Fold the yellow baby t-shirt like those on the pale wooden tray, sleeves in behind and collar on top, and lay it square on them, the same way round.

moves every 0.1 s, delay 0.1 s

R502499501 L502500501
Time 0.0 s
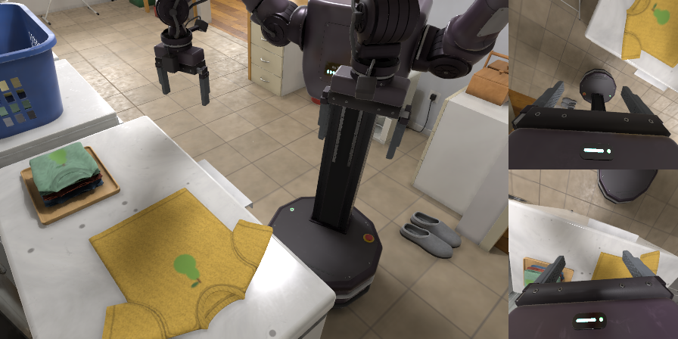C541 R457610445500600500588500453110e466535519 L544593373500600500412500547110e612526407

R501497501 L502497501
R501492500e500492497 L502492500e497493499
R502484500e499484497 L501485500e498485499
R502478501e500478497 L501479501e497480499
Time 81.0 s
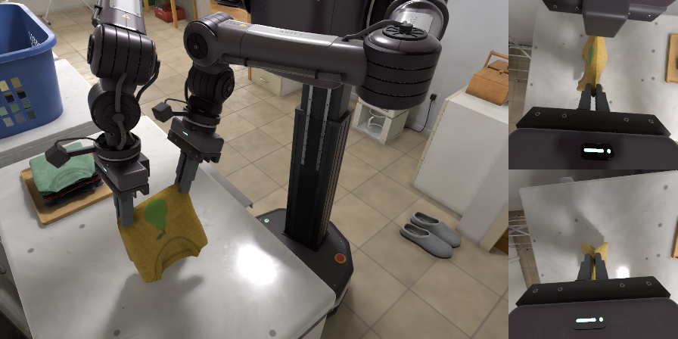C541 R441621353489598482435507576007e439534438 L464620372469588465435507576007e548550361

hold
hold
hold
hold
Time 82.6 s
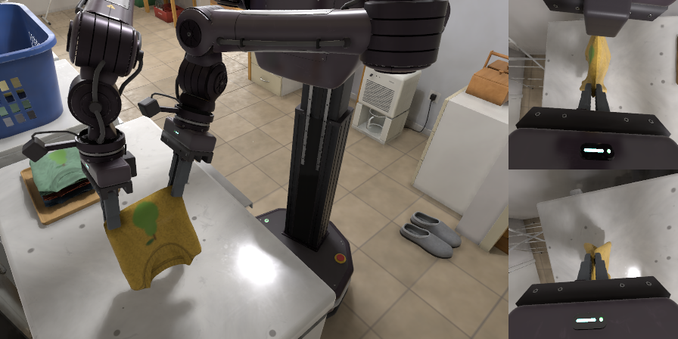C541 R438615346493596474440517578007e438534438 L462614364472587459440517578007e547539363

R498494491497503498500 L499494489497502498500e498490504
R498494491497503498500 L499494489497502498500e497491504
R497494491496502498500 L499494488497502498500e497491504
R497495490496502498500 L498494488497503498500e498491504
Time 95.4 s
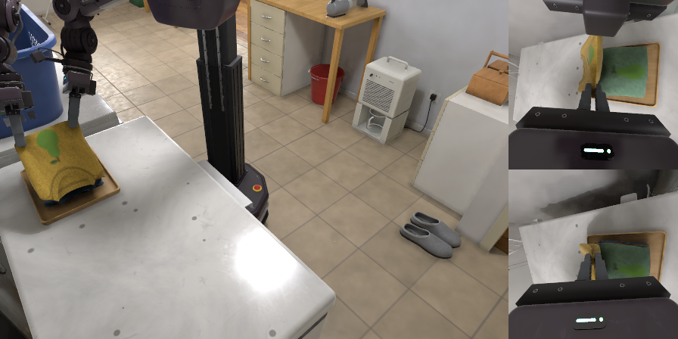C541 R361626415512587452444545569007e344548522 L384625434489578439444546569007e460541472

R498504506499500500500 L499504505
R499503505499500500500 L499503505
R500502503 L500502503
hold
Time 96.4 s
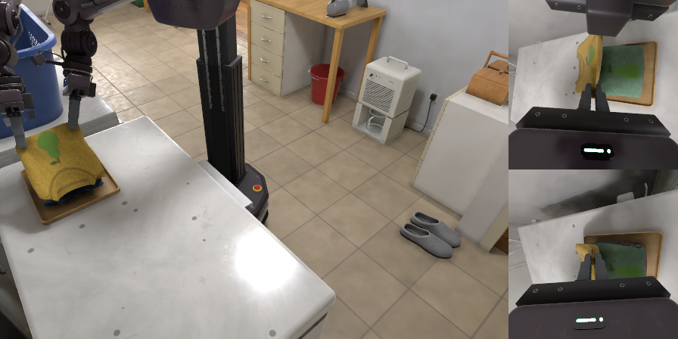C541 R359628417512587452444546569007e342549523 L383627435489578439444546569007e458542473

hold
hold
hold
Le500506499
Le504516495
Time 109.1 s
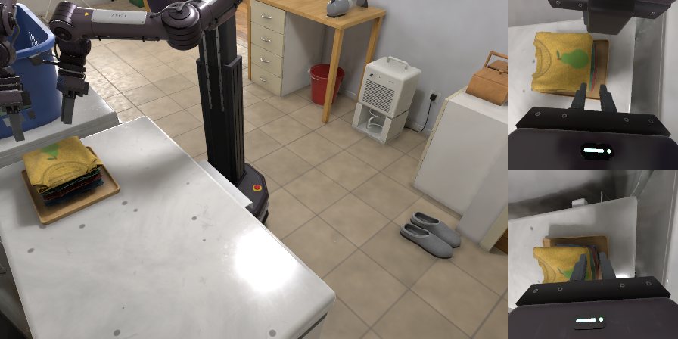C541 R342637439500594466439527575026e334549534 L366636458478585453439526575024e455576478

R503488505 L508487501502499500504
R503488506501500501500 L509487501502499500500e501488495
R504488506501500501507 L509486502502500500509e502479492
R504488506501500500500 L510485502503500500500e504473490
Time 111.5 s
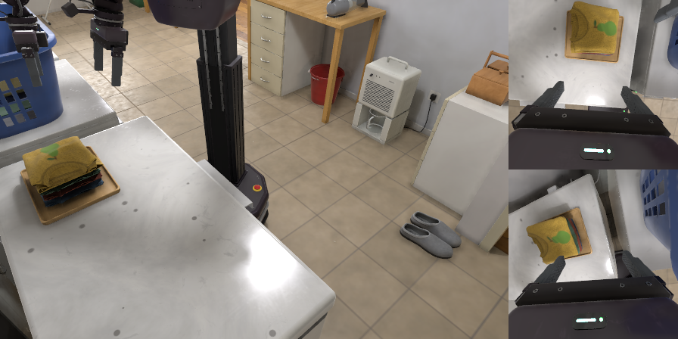C541 R351611471498598479456518588110e327532553 L405602458478595480437502578110e492530464

R502498503
hold
hold
L502499501
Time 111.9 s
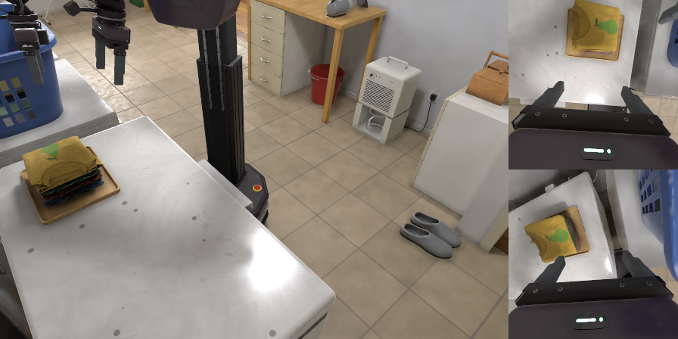C541 R352610472499598480457517589110e327532555 L406602458478596481437501578110e494527464

hold
R502499501
L503499501
hold
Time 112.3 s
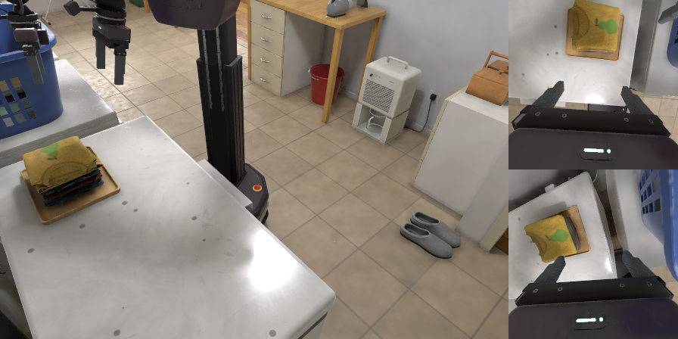C541 R352610472498598480457517589110e327532555 L407602458478596481437501578110e495527464

L502499501
hold
hold
hold
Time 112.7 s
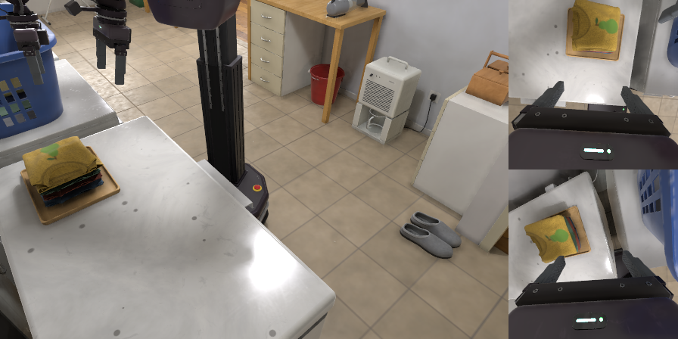C541 R352610472498598480457517589110e327532555 L407601458478596481437501578110e495527464

hold
hold
hold
hold
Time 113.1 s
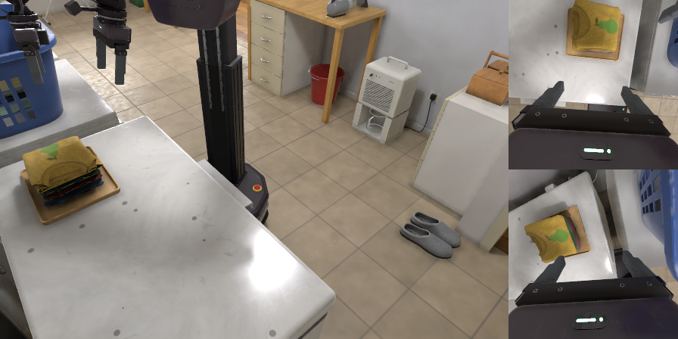C541 R352610472498598480457517589110e327532555 L407601458478596481437501578110e495527464

done
